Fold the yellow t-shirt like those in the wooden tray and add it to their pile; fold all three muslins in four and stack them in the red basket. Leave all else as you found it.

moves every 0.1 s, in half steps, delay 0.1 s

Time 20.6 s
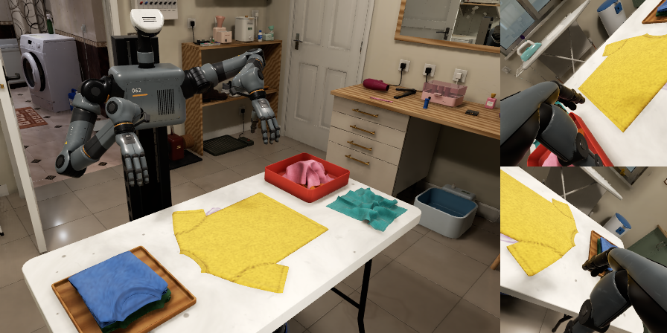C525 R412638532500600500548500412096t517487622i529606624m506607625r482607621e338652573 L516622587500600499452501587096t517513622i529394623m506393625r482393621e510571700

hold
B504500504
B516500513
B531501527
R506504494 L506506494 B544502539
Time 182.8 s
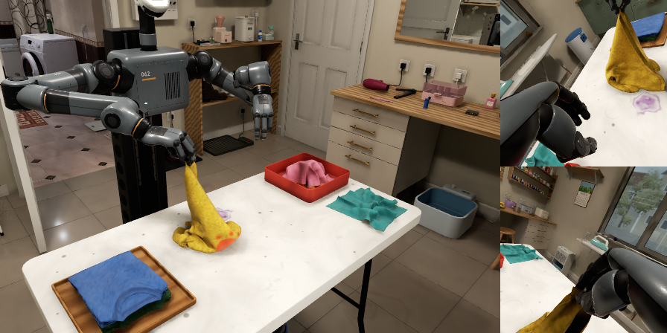C525 R460605494547587511584459465000t518544621i524558624m506553623r486543556e333572528 L512610564500600500485500599030t517476624i526430625m506430625r487460567e514607666

R500460500e500460500 L500460500e500460500
R500460502e500460500 L500460500e500460500
R500462502e500460500 L500462500e500460502
R500460500e500460500 L500460502e500460502
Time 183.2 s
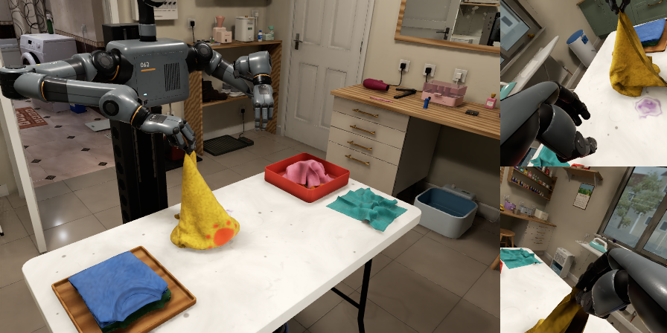C525 R460597494547587511584459465000t518544621i524558624m506553623r486543556e333563528 L512602564500600500485500599030t517476624i526430625m506430625r487460567e514598666

R498460500e500460500 L500460502e500462500
R500460500e500462500 L500462500e500462500
R500460500e500462500 L500462500e500460500
R500460500e500460500 L500460500e500460500
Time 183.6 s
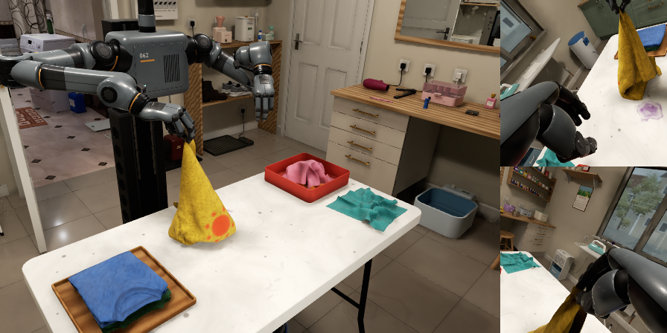C525 R460588494547587511584459465000t518544621i524558624m506553623r486543556e333554528 L512593564500600500485500599030t517476624i526430625m506430625r487460567e514589666

R500462500e500460500 L500460500e500462500
R500462502e500462500 L500462500e500462500
R500468500e500464500 L500468500e498464502
R500478500e500470500 L500478500e496472504
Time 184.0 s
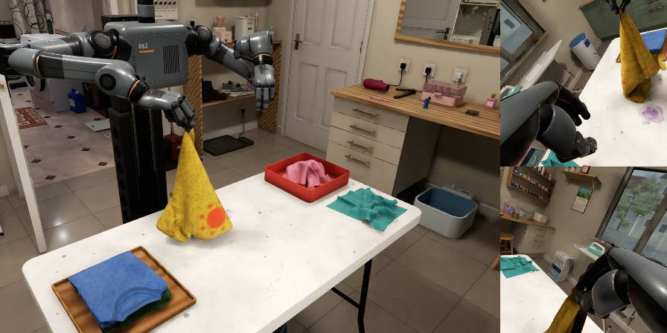C525 R460580494547587511584459465000t518544621i524558624m506553623r486543556e333546528 L512585564500600500485500599030t517476624i526430625m506430625r487460567e514581666

R498490500
hold
R500498500
hold
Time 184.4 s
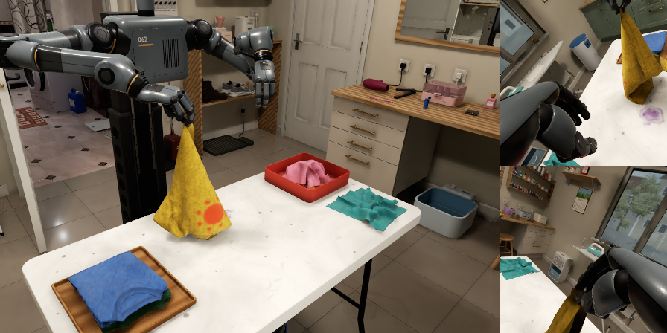C525 R460577494547587511584459465000t518544621i524558624m506553623r486543556e333542528 L512582564500600500485500599030t517476624i526430625m506430625r487460567e514577667

hold
L498498502
hold
hold
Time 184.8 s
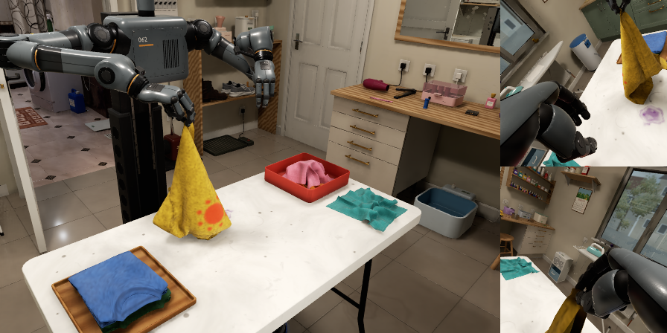C525 R460577494547587511584459465000t518544621i524558624m506553623r486543556e333542528 L512582564500600500485500599030t517476624i526430625m506430625r487460567e514577667

hold
hold
hold
hold
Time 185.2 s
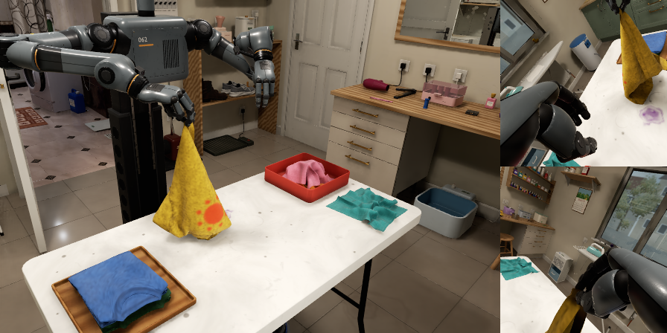C525 R460577494547587511584459465000t518544621i524558624m506553623r486543556e333542528 L512582564500600500485500599030t517476624i526430625m506430625r487460567e514577667

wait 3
R498500508 L494514490500502508500
R494500516 L486530480498504516500
R494500518 L480538476498502520500
R494500518 L482536476498502522500
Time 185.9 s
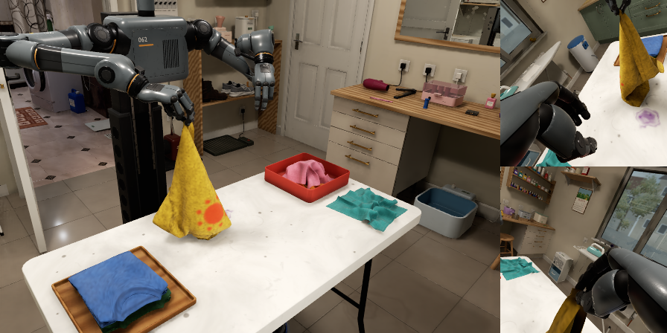C525 R460577496547587511584459465000t518544621i524558624m506553623r486543556e332541528 L511585561494600500487500599030t517476624i526430625m506430625r487460567e513579666

R494500518 L482536474498502522500
R492500518 L482536474498502520500i500501500m500501500
R494500520502498500500 L480538476498502520500
R494502518 L482538476498502520500
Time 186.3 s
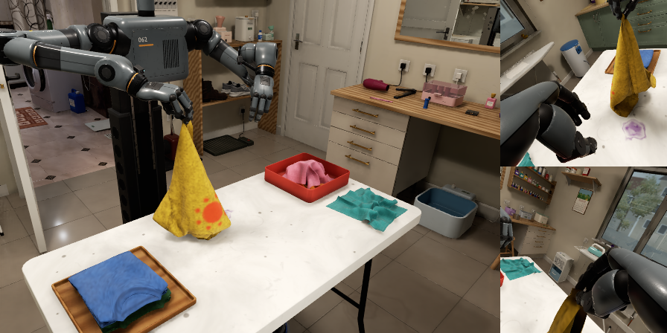C525 R458577500547587511584459465000t518544621i524558624m506553623r486543556e330539530 L506593556478598499488499599030t517476624i526430625m506430625r487460567e510584663

R494500518 L484536476496502522500
R494500518 L482536476496502522500t500499500
R492500518 L482536476498502520500
R492502518 L482538476498502520500
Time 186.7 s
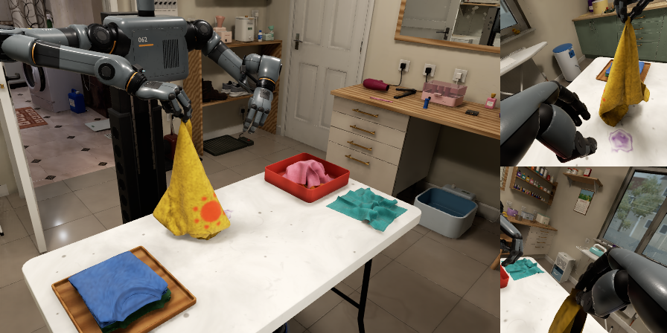C525 R457578503547587512585459466000t518544621i524558624m506553623r486543556e328537531 L502601550463593497490499600029t517476624i526431625m506431625r487460567e506588660

R494500518 L482538476498502520500
R494502518 L482538476498502520500
R494500518 L482538476498502520500
R494500518 L482538474498500520500
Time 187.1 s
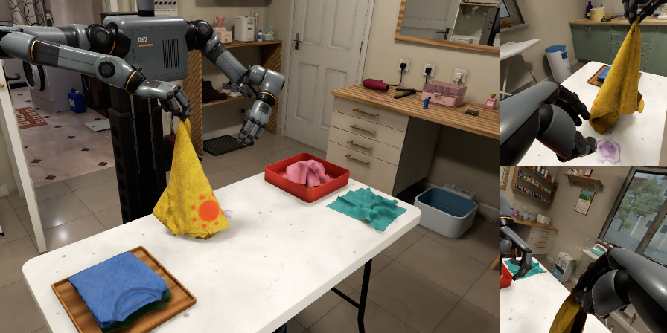C525 R455578507547587512585459466000t518544621i524558624m506553623r486543556e326535533 L498609545449586497492499600028t517475624i526431625m506431625r487460567e502591656

R492500518 L482538476498500520500
R492502518 L482536476496502522500t500499500m500501500
R494500518 L482538476496502520500i500501500
R496500516 L482536476498502518500
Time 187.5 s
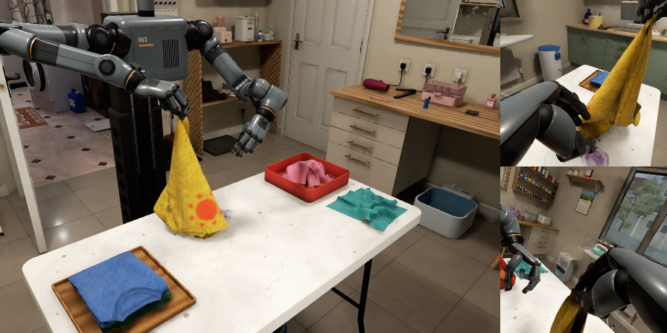C525 R454578511547587512585459466000t518544621i524558624m506553623r486543556e324533534 L493617539436577496494500600028t517475624i526431625m506431625r487460567e498594651

R496500512 L490522486500500512500
L496506496500500504500
hold
hold
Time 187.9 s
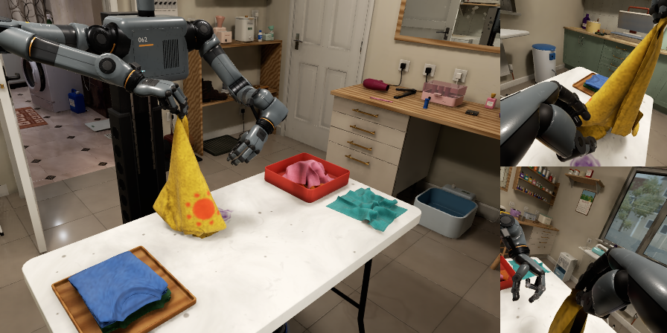C525 R453578513547587512585459466000t518544621i524558624m506553623r486543556e323532535 L491622536429571496495500600026t517474624i525432625m506432625r487460567e496595647

hold
hold
hold
R500500500
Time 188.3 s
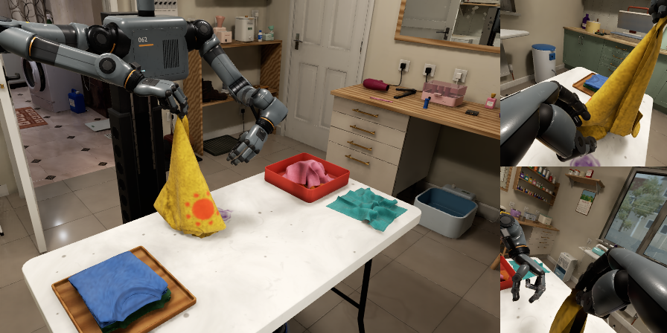C525 R453578513547587512585459466000t518544621i524558624m506553623r486543556e323532535 L491622536430571496495500600026t517474624i525432625m506432625r487460567e496595647

hold
hold
hold
hold
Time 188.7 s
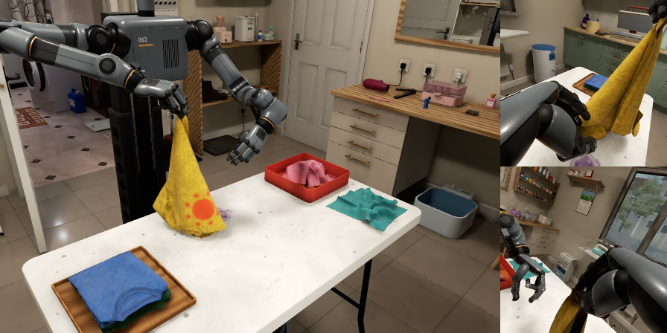C525 R453578513547587512585459466000t518544621i524558624m506553623r486543556e323532535 L491622536430571496495500600026t517474624i525432625m506432625r487460567e496595647

hold
hold
hold
hold
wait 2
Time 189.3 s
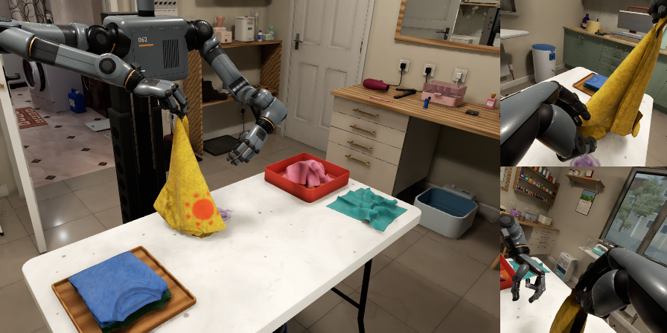C525 R453578513547587512585459466000t518544621i524558624m506553623r486543556e323532535 L491622536430571496495500600026t517474624i525432625m506432625r487460567e496595647

hold
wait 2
L498502498t500501500i500499500m500499500
L482520484500502504500
L462540469500504508500
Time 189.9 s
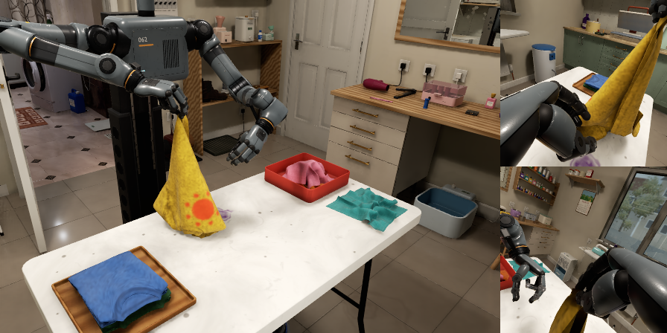C525 R453578513547587512585459466000t518544621i524558624m506553623r486543556e323532535 L490623536429571496495500600027t517475624i525432625m506432625r487460567e496595647

L453548465500504508500t500501500
L455546465500504508500t500501500i500499500m500499500
L456542469500504508500
L458540473498504508500t500501500i500499500m500499500
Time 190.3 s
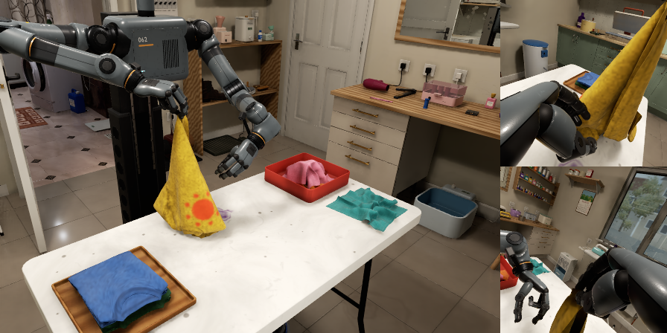C525 R453578513547587512585459466000t518544621i524558624m506552623r486543556e323532535 L480632528425566499499500600029t517476624i526431625m506431625r487460567e491596639

L460538475498504508500i500499500
L462536477500504506500t500502500i500499500m500499500
L464534479500504506500t500501500i500499500
L468530484500504508500
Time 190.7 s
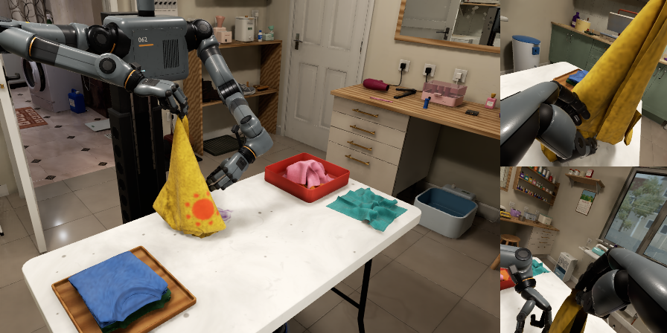C525 R453578513547587512585459466000t518544621i524558624m506552623r486543556e323532535 L472641523421561502502500600031t517477624i526430625m506430625r487460567e485595631

L468526488
L470522490
L470522492
L470522494
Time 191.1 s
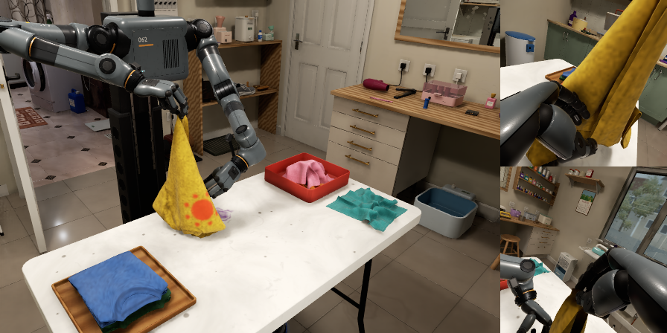C525 R453578513547587512585459466000t518544621i524558624m506552623r486543556e323532535 L465646521419559503504500600032t517477624i526429625m506429625r487460567e481593625

L472520494500498502500
L470518496
L472518500
L474516502
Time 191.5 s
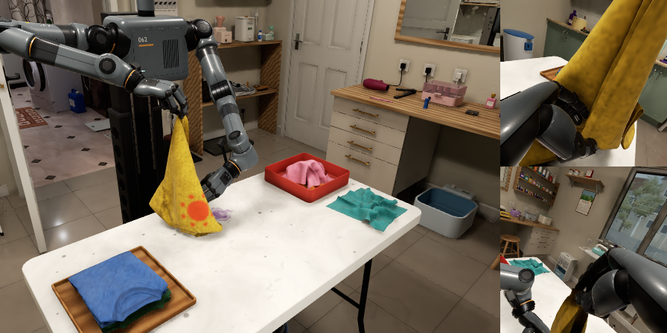C525 R453578513547587512585459466000t518544621i524558624m506552623r486543556e323532535 L458650519418558502503500600032t517477624i526429625m506429625r487460567e477593623

L476512504
L478508506
L486504504
hold
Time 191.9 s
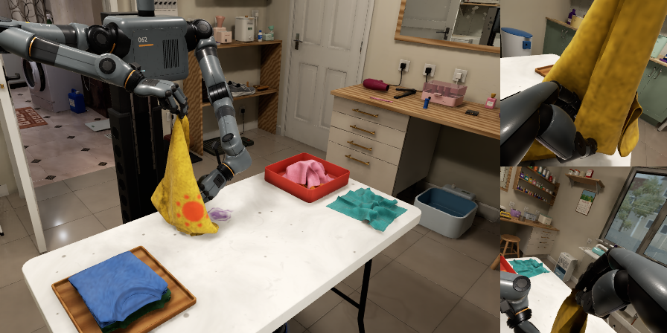C525 R453578513547587512585459466000t518544621i524558624m506552623r486543556e323532535 L453653520418558502503500600032t517477624i526429625m506429625r487460567e475596624

hold
hold
L500500502
hold
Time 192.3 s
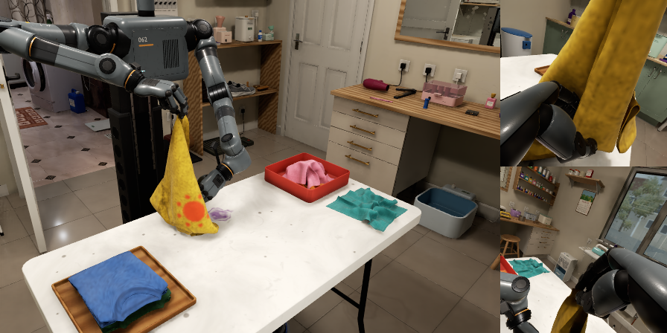C525 R453578513547587512585459466000t518544621i524558624m506552623r486543556e323532535 L453653520418558502503501600032t517477624i526429625m506429625r487460567e475596624

hold
hold
hold
hold
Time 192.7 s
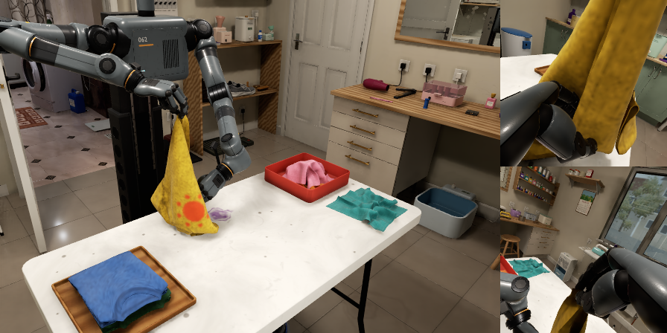C525 R453578513547587512585459466000t518544621i524558624m506552623r486543556e323532535 L453653520419558502503501600032t517477624i526429625m506429625r487460567e475596625

hold
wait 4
Lt500499500i500501500m500501500
Lt501495499i500502499m500502499
Lt501487497i500506499m500506498r500500498
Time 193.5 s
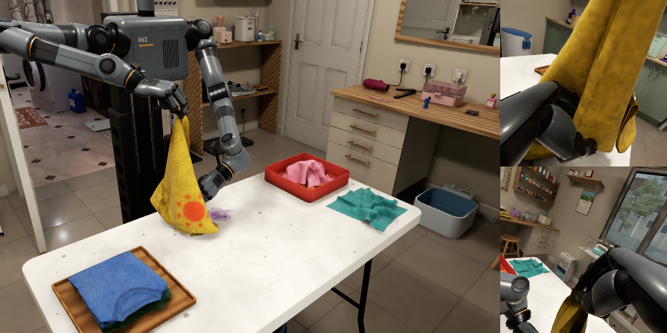C525 R453578513547587512585459466000t518544621i524558624m506552623r486543556e323532535 L453653520418558502503501600031t517477624i526430625m506430625r487460567e475596625

Lt502481495i499509498m500509497r500500497
Lt501483495i499509498m500509497
Lt501488496i499507498m500507498r500500497
Lt500493498i500505499m500505499r500500497
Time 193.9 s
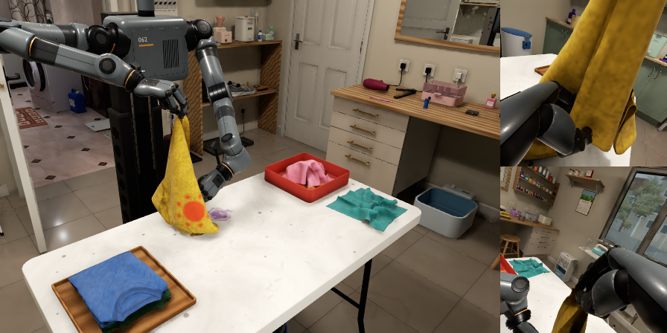C525 R453578513547587512585459466000t518544621i524558624m506552623r486543556e323532535 L453653520418558502503501600003t518458619i525439622m506439621r487460564e475596625

Li500504500
Lt500495500m500503500r500500497
Lt500494499i500506499m500504500
Lt501493498i499507498m500505499r500500497
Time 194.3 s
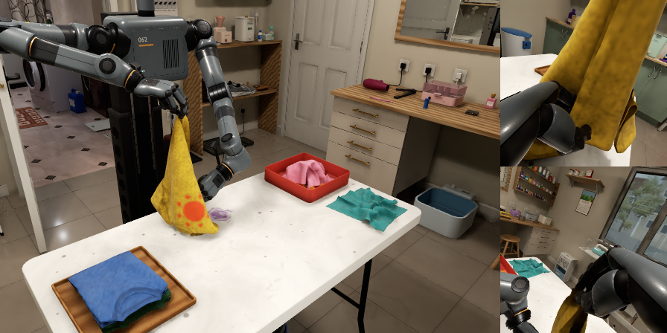C525 R453578513547587512585459466000t518544621i524558624m506552623r486543556e323532535 L453653520418558502503501600000t518456619i525440623m506441622r487460560e475596625

Lt501492497i499508498m500506498r500499497
Lm500506498
Li499509498m500506498
Lt501491497i499509497r500499499
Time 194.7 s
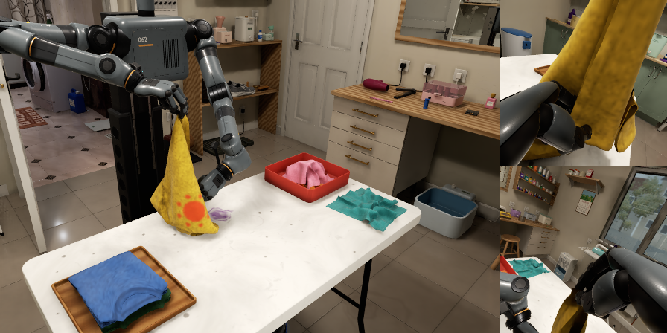C525 R453578513547587512585459466000t518544621i524558624m506552623r486543556e323532535 L453653520418558502503501600000t518456620i525440624m506443622r487459557e475596625

Lt500490497m500506498r500498499
Li499509497
Lt500489496i499510497m500506498
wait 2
Lt501488495i499511496m500506497
hold
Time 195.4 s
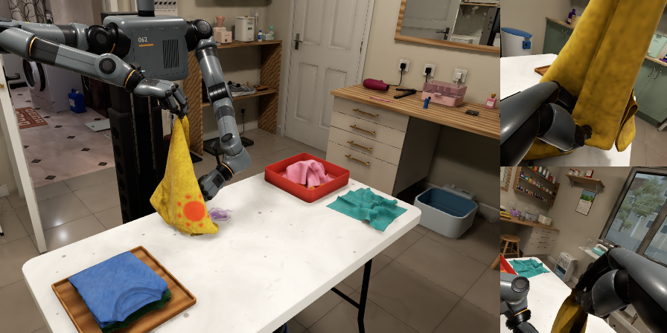C525 R453578513547587512585459466000t518544621i524558624m506552623r486543556e323532535 L453653520418558502503501600000t519456621i525441625m506445623r486457556e475596625

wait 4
R500498500 L520490514500494494500
R498498498 L538478531502488488500e537530573
R498496500 L541472541502486486500e557520585
R500494502 L537470541500486486500e553510577
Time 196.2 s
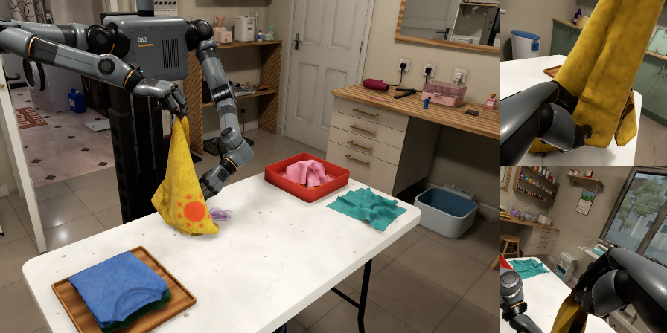C525 R452578513547587512585459466000t518544621i524558624m506552623r486543556e323532535 L459650524422563498497499600000t519456621i525441625m506445623r486457556e478600632

R498496498 L537468539500486486500
L537466535500486486500
R498496496 L535464533502486486500
R498496498 L537462533502486486500
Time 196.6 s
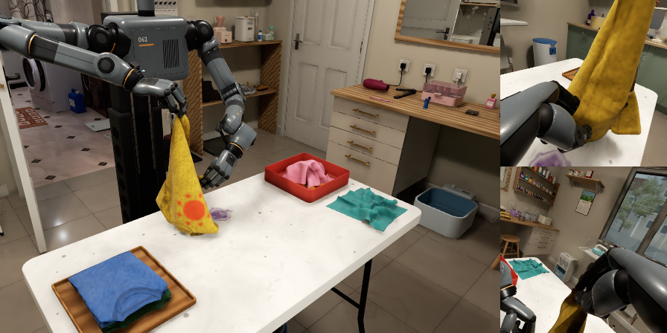C525 R452578512547587512585459466000t518544621i524558624m506552623r486543556e323530536 L467643532430571490486500599000t518456621i525441625m506446623r486457556e487602648

R498496498 L537460535502486486500
R500496498 L537458535504484484500
R500496498 L535454533506484482500
R498496496 L538450531508486482500
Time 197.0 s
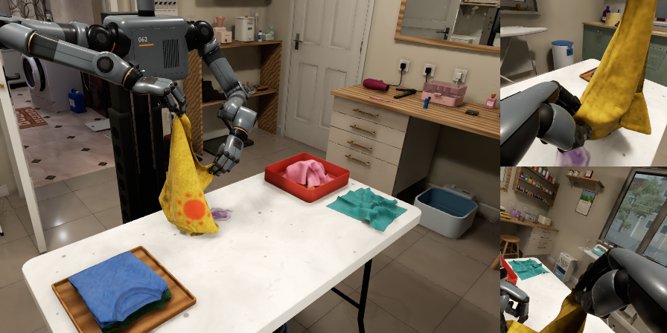C525 R452577512547587512585459466000t518544621i524558624m506552623r486543556e323529536 L476635539441579484474500597000t518456621i525441625m506446623r486457556e490602659

R498496496 L538448529508486482500
R500494496 L536446529506486482500
R500494498 L534446529506486484500
R500494498 L532444528506484484500
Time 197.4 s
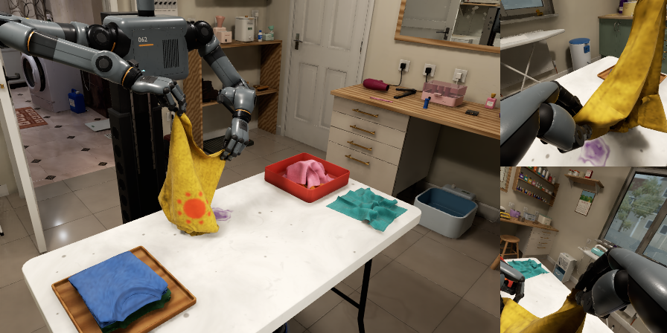C525 R452576511547587512585459466000t518544621i524558624m506552623r486543556e324528536 L484623545454587483464499593000t518456621i525441625m506446623r486457556e494600665

R500494498 L530444524506484482500
R498494498 L528446522506486482500
R498494498500502498500 L526444520504486482500
R498492498 L524444518502486482500
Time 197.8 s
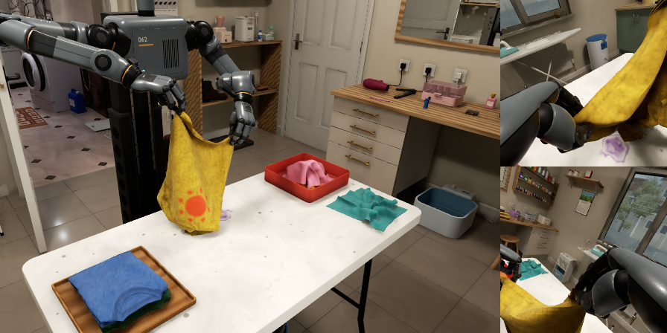C525 R452574511547587512585459466000t518544621i524558624m506552623r486543556e324527536 L491612551467593482453501588000t518456621i525441625m506446623r486457556e497598667

R498492498500502498500 L522444516502484480500
R498492498500502496500 L522446516502484480500
R498492498502502496500 L522444516500486480500
R496490498502500496500 L520444514500486480500
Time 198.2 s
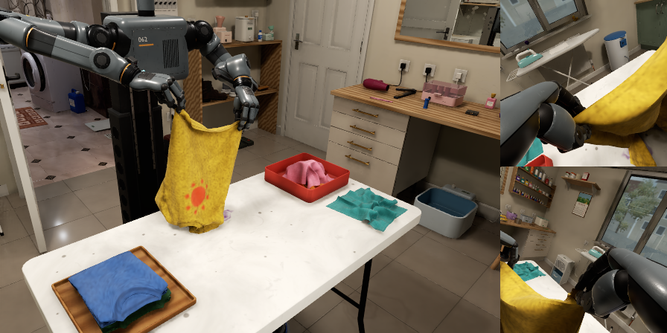C525 R452573510549586512583457464000t518544621i524558624m506552623r486543556e323526537 L497600554484596479443508582000t518456621i525441625m506446623r486457556e500595667

R498488500500500496500 L518444512500486480500
R498490500500502496500 L516444512500484480500
R498490498 L514444510500484480500
R496490498502502498500 L510444510500486482500
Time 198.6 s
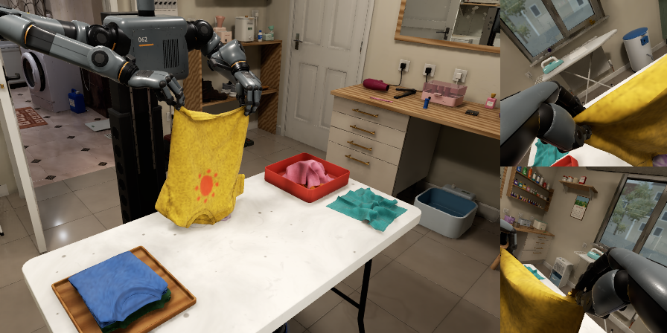C525 R451571510552585512582455463000t518544621i524558624m506552623r486543556e323523538 L501588557500598478436517575000t518456621i525441625m506446623r486457556e503591663

R498488498502502496500 L508444508500490484500
R498488498502502496500 L506446508498496484500
R498484498502502496500 L504448508496498486500
R498482498500502496500 L504448506496498486500
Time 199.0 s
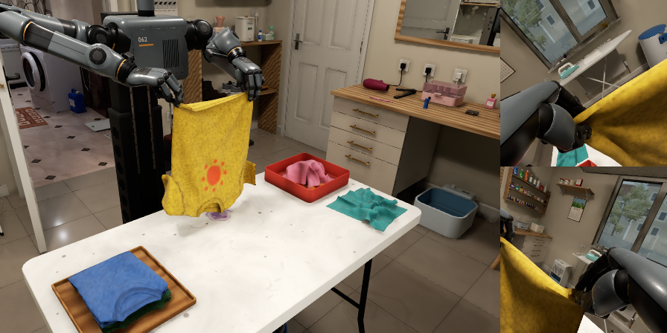C525 R451568509554583513580454462000t518544621i524558624m506552623r486543556e322521539 L503576559514596477434526571000t518456621i525441625m506446623r486457556e507587658

R500480496500502494500 L504446504496498486500e516472482
R500486498 L502450504496498486500e516472484
R498496502502500498500e498500502 L500468502
Re500502500
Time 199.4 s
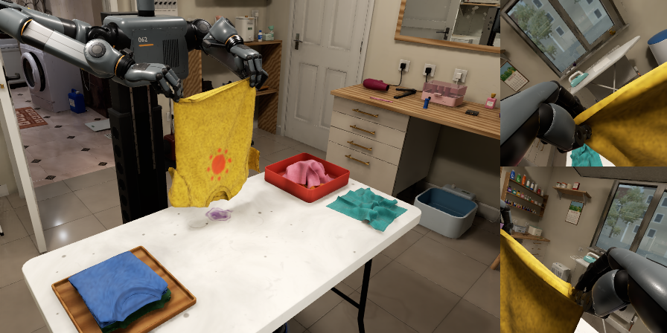C525 R451565509556582513578452461000t518544621i524558624m506552623r486543556e322519540 L504565560523594475436534569000t518456621i525441625m506446623r486457556e510582655

hold
hold
hold
hold
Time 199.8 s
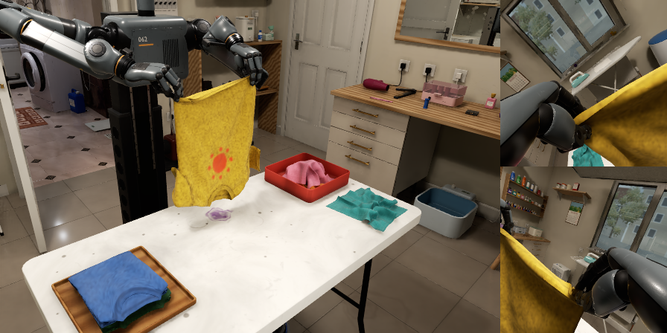C525 R451565509557581513578452461000t518544621i524558624m506552623r486543556e322519541 L504564560523594475436534569000t518456621i525441625m506446623r486457556e510581655

hold
hold
hold
hold
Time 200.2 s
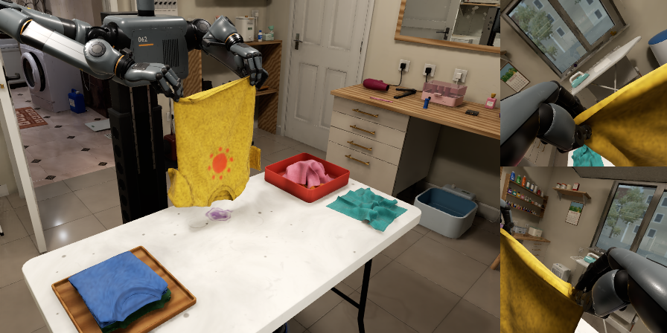C525 R451565509557581513578452461000t518544621i524558624m506552623r486543556e322519541 L504564560523594475436534569000t518456621i525441625m506446623r486457556e510581655

hold
hold
hold
hold
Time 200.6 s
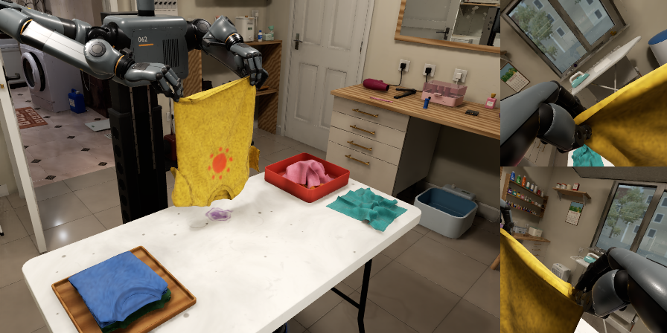C525 R451565509557581513578452461000t518544621i524558624m506552623r486543556e322519541 L504564560523594475436534569000t518456621i525441625m506446623r486457556e510581655

hold
hold
hold
hold
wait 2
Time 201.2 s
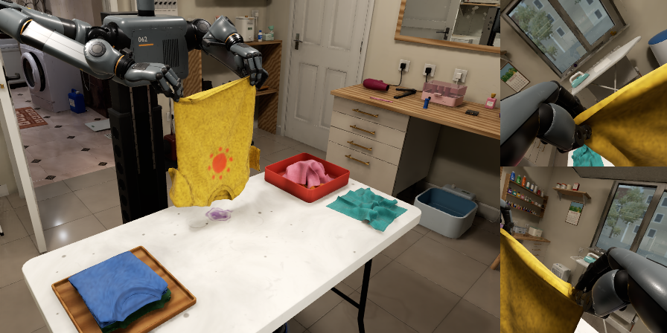C525 R451565509557581513578452461000t518544621i524558624m506552623r486543556e322519541 L504564560523594475436534569000t518456621i525441625m506446623r486457556e510581655

hold
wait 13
B498500500
B489500500
R498498502 B474500500
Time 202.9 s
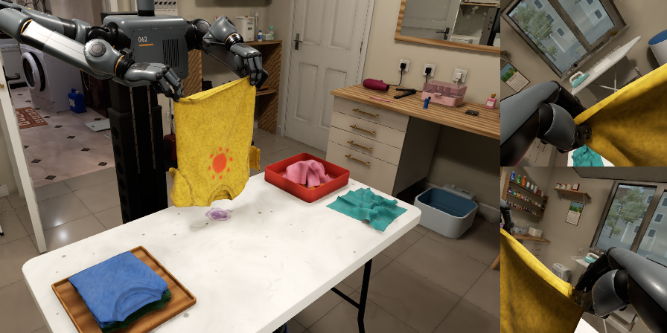C525 R451565509557581513578452461000t518544621i524558624m506552623r486543556e322519541 L504565560523594475436534569000t518456621i525441625m506446623r486457556e510581655

B462500500
B458500499
B463500499
B477500499
